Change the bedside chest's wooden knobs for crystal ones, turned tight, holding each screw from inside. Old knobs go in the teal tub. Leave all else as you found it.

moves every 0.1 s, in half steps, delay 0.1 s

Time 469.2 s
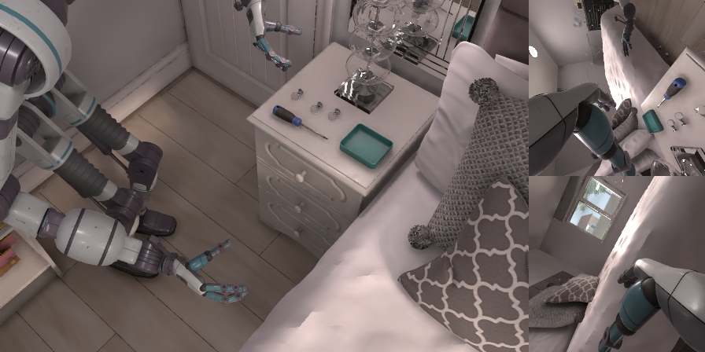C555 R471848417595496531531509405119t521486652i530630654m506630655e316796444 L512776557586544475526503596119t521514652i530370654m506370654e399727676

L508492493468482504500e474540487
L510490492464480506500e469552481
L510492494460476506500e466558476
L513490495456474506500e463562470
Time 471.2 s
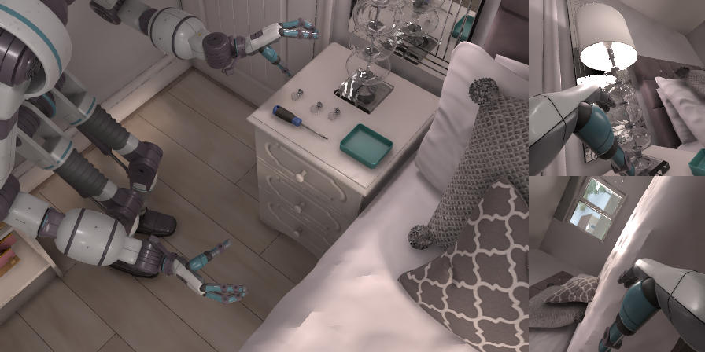C555 R471848417595496531531509405119t521486652i530630654m506630655e316796444 L520790561585553493449577461119t521514652i530370654m506370654e367790622

L489534488472480511500e489528442
L490530485474482510500e492524449
L490526485478486510500e495520457
L490522487484490509500e495516466
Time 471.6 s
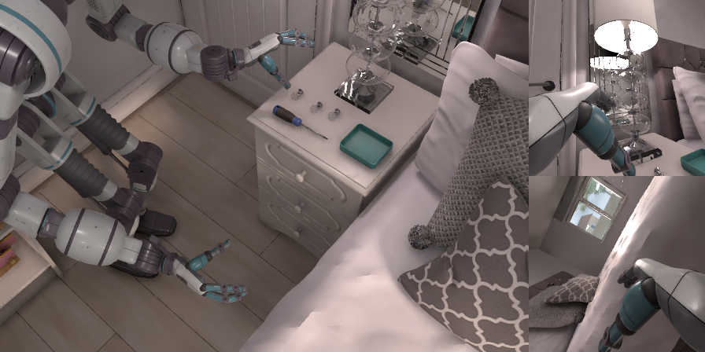C555 R471848417595496531531509405119t521486652i530630654m506630655e316796444 L517797558581558492450563440119t521514652i530370654m506370654e365795611

L494514490490492506500e497510474
L496510493493494504500e499506482
L498506497497496502500e500502491
L499502498498498501500e501502497
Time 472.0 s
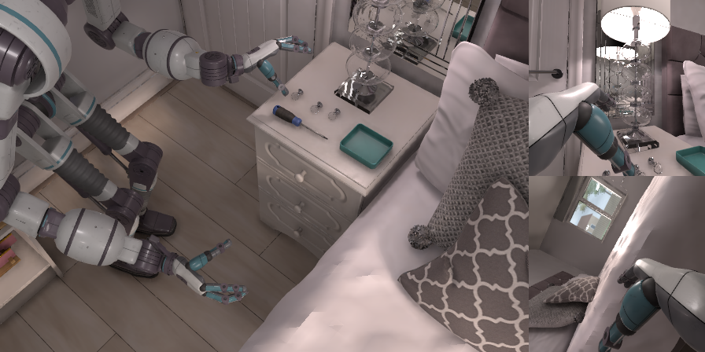C555 R471848417595496531531509405119t521486652i530630654m506630655e316796444 L516799556580560492451557434119t521514652i530370654m506370654e364797607

hold
L500500500
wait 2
Li501500500
Li502500500m501500500
Li503500500m503500500
hold
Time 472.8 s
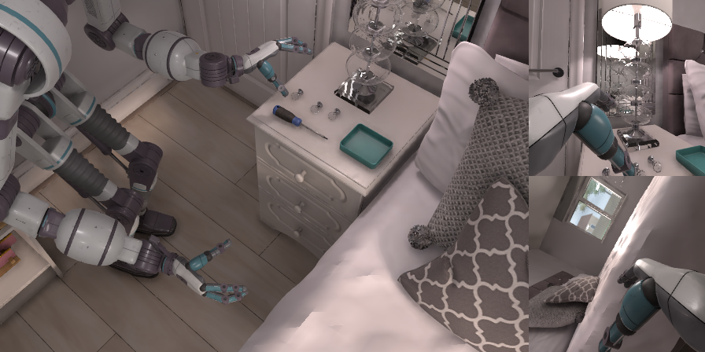C555 R471848417595496531531509405119t521486652i530630654m506630655e316796444 L516799556580560492451557434119t521514652i531371654m506370654e365797607

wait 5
Ri501500500
Ri502500500m502500500
Ri503500500m503500500
hold
hold
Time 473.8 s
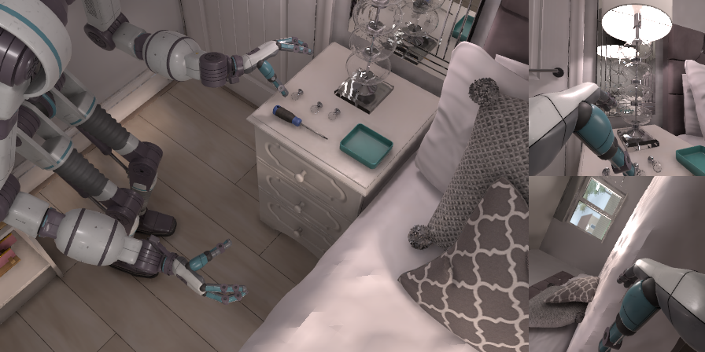C555 R471848417595496531531509405119t521486652i532629654m508630655e316796444 L516799556580560492451557434119t521514652i533371654m509370654e365797607

hold
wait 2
R508508523500494500500t500503501i501494501m500497500 L499500494499498507500t500497501i501506501m500503500
R518514545501490502500t500506501i501491501m500493500 L496500489499496514500t500494501i501509501m500507500
R524518560501488502500t500509501i500489500m500491500 L495500482497496520500t500491501i500511500m500509500
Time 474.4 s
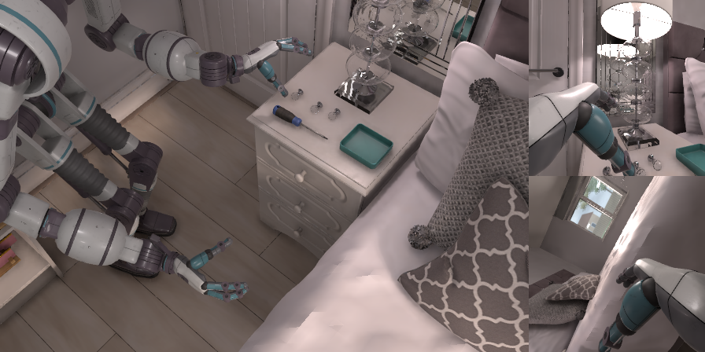C555 R473850423594497535535509407112t522491653i534621655m509625654e317797444 L515800555576565493448553433111t522509653i534379655m509375654e366798605

R525518566501486502500t500510501i500490500m500490500 L495502482498496522500t500490500i500510500m500510500
R527520570502484503500t500510500i500490500m500490500 L497500483498494522500t500490500i500510500m500510500
R527522570502484503500t500510500i500490500m500489500 L497500481499494523500t500490500i500510500m500511500
R528522571501484502500t500510500i500490500m500489500 L496500480499494523500t500490500i500510500m500511500e531516465
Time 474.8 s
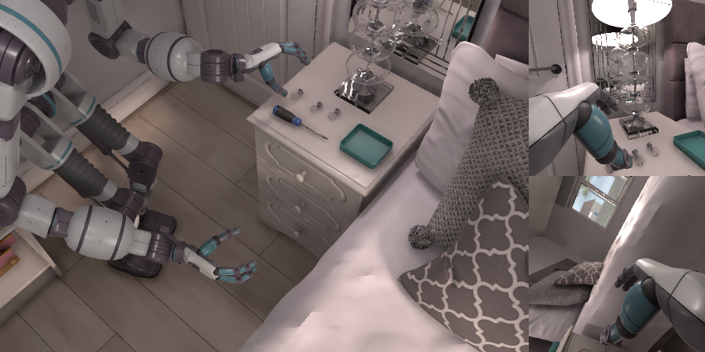C555 R478854437590497544544511411089t522503653i534609655m509614654e322798442 L514800551566575495444545431088t522498653i534391655m509387654e370801598

R526522572501484502500t500510500i500490500m501489500 L497502481499494523500t500489500i500510500m500511500e534516463
R528520571502482503500t500510500i500489500m501489500 L497502481497494524500t500489500i500511500m500511500e536514462
R528522571502482503500t500510500i500495500m500489500 L494500481497494524500t500489500i500511500m500511500e548510476
R527522570500484504500t500509500i500496500m500495500 L496500480499494523500t500490500i500505500m500511500e560508492
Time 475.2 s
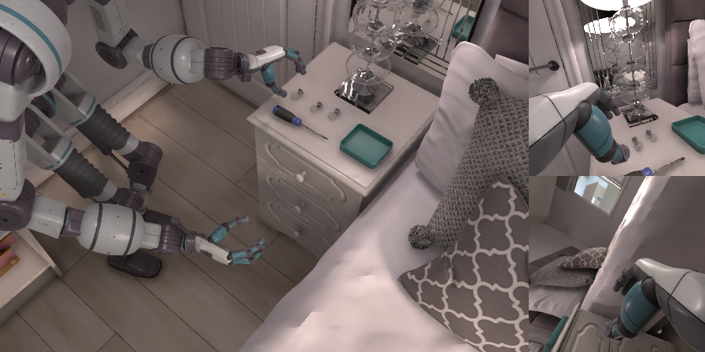C555 R485859455583498555555513417061t522517654i534597655m509598655e330800440 L512801547551586497440533427058t522482653i534406655m509403655e378804591

R526522572500484504500t500502500m500496500 L497502483500494525500t500492500i500504500m500505500e557508482
R530518570501484502500t500502500 L497504483498494526500t500498500m500504500e548508467
R529520569501484502500i500498500m500498500 L497506481497494524500t500498500e552506474
R530522570502484503500t500509499i500495499m500495499 L497510481497494524500t500497500i500503500m500503500e559502490
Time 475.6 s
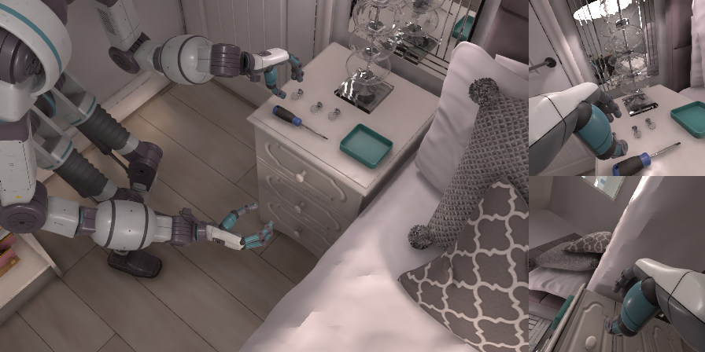C555 R490864470577499564563514424055t522520654i534595655m509595654e338803440 L511803543535594498438521424048t522477653i534408655m509408654e388805587

R533518571500484504500t500500499i500499500m500499500 L497514486499494523500t500499500i500501500m501500500e552502487
R537514566500486504500t500499500i500501500m500501500 L499528489499494523500t500499500e534504474
R538512564502486503500 L500542491498494522500i500499500m500499500e517504470
R539506558501488502500 L502542495498496517500
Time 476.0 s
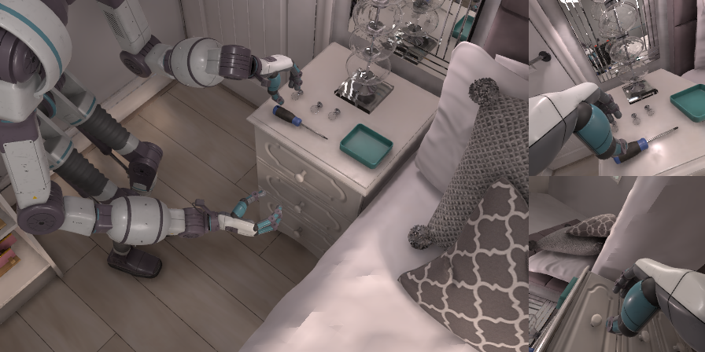C555 R497867483571499571570517430054t521520653i534594654m509595654e349805441 L510808541522598498439512422047t522476653i534409655m509408654e396806583

R537504550499490503500i500501500 L500540496499496514500
R532504542499492503500 L499538498500498512500
R526500531500492500500 L503532501499498507500
R515500515500496500500 L501520502
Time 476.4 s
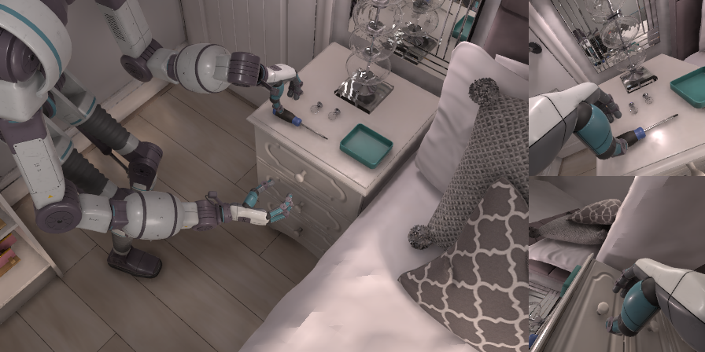C555 R505867493566499575574517435055t521520653i534595654m509595654e358806442 L510817540513599498440506420047t522476653i534409655m509408654e396806579

hold
R500498500
R500498500
R505500502 L502502499501500502500
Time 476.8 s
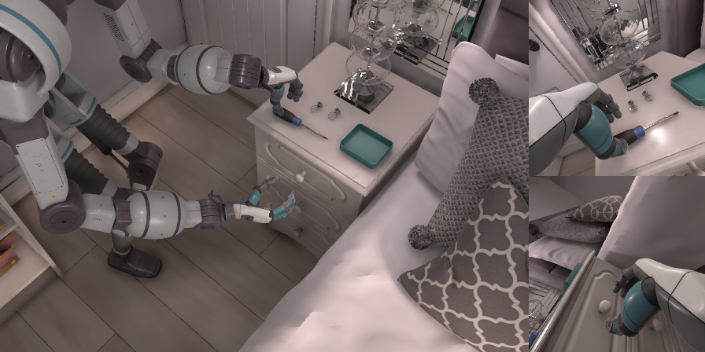C555 R505867493566500575574517435055t521520653i534595654m509595654e359806442 L509817540513599498440506420047t522476653i534409655m509408654e396806579

R530504513 L506516499507498508500
R558504527500498500500 L512528500512496514500
R568504536 L514538501512496514500e534500488
R559504536 L513540499510496513500e527498492
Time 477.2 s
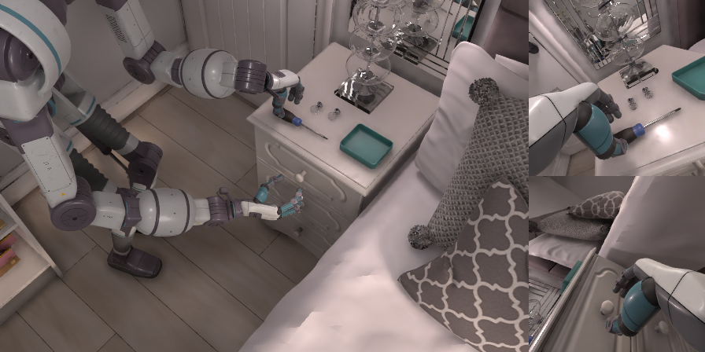C555 R516868499565499576575517436055t521520653i534595654m509595654e369807446 L511824541504600505441507419047t522476653i534409655m509408654e401806577

R544502538499500503500 L506536499
R532498533 L500526500
R516502521 L497518502502500499500
R506500506
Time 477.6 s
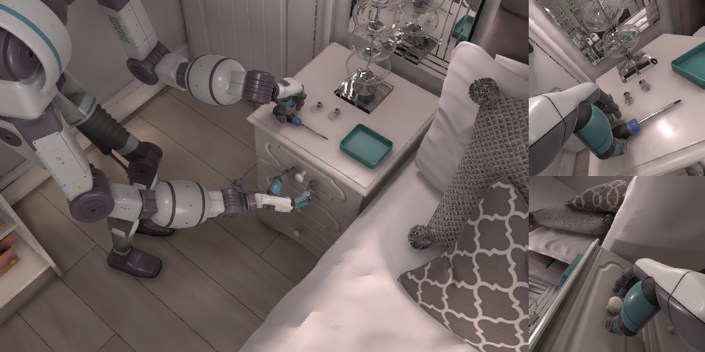C555 R522868504565500576575518436055t521520653i534595654m509595654e377806451 L512829541502600507442507419047t522476653i534409655m509408654e401806576

L502500499500500500500
hold
hold
R502500503t500501500
R503500505
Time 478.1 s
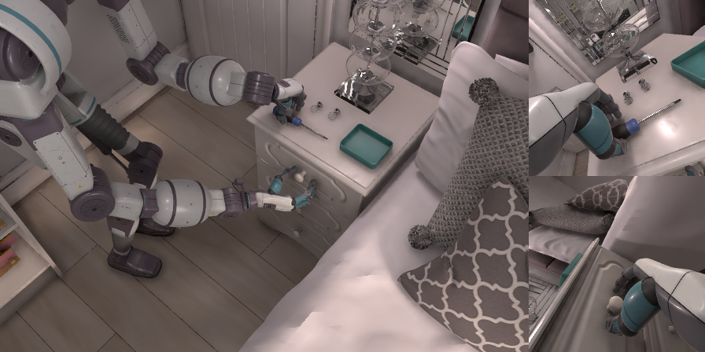C555 R522868504565500576575518436054t522520653i534595654m509595654e377806451 L512829541502600507442507419047t522476653i534409655m509408654e402806576

R500500500
hold
hold
hold
hold
